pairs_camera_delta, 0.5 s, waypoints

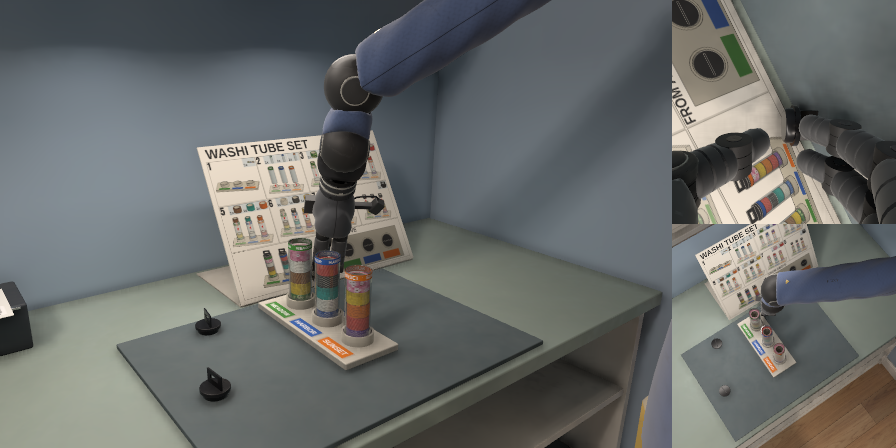R -22 64 1069, -13 69 71, 3 72 -69, 22, tips 0 -23 177, 15 21 178, -15 22 178. Base. Camera 442, 1 -96 -29

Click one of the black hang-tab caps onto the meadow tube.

position x=-2 y=+20 z=+12 rotation rx=+0.0 ry=+0.1 rz=+0.0 grip=-1 thumb thumb_x=+0 thumb_y=+0 thumb_z=+0 index index_x=+0 index_y=+0 index_z=+0 middle middle_x=+0 middle_y=+0 middle_z=+0 | base forward=+0 left=+0 turn_left=+0.0
